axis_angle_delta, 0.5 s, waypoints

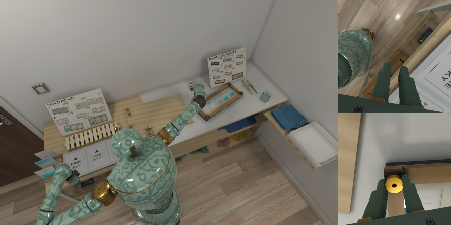R 207 -743 60, 0 0 -100, 0 -100 0, 23. L 342 327 147, 0 1 -100, 100 2 0, 14. Base. Camera -324 152 1382, 40 -41 -82, -73 -69 -1

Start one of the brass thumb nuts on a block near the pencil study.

right position: 0.1 0.0 0.2; rotation: 0.32 -0.61 0.73 0.7; gripper: 3.6
left position: 0.0 0.1 0.0
base: 0.0 0.0 0.0
